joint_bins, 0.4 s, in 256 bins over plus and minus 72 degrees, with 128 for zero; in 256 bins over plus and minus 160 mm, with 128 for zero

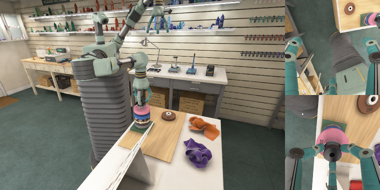R joints 122 76 -120 125 -116 105 -128, 359 -384 199, 0 0 -100, 78 -63 0, 42, tips 0 -29 146, 24 15 146, -26 15 146. L joints 141 -5 -109 45 -94 143 -95, 452 -31 557, 0 0 -100, 0 -100 0, 142, tips 0 82 147, 71 -41 147, -71 -41 147. Torso joints 475. Base. Camera 439 -1125 604, -9 89 -44, 100 8 -3

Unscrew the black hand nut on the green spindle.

123 129 133 128 127 130 217 80 128 129 128 130 129 128 127 129 128 128 128 128 128 128 128 128 255 128 128 128 128 128 128 128 128 128 128 128 128 128
